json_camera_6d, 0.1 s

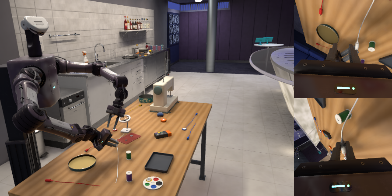R -182 264 1363, 65 39 65, -60 79 13, 13. L -216 172 1428, -28 95 -17, 96 29 5, 30. Base. Camera 1531, -3 -96 -29
{"right": {"position": [-0.182, 0.264, 1.363], "rotation": [0.459, 0.477, -0.749, -0.602, 0.787, 0.132], "gripper": 0.013}, "left": {"position": [-0.216, 0.172, 1.428], "rotation": [-0.096, 0.146, 0.985, 0.956, 0.288, 0.051], "gripper": 0.030}, "base": [0.000, 0.000, 0.000]}

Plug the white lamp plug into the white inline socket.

{"right": {"position": [-0.185, 0.272, 1.361], "rotation": [0.372, 0.544, -0.752, -0.772, 0.631, 0.076], "gripper": 0.000}, "left": {"position": [-0.245, 0.175, 1.433], "rotation": [0.008, 0.138, 0.990, 0.965, 0.257, -0.044], "gripper": 0.030}, "base": [0.000, 0.000, 0.000]}
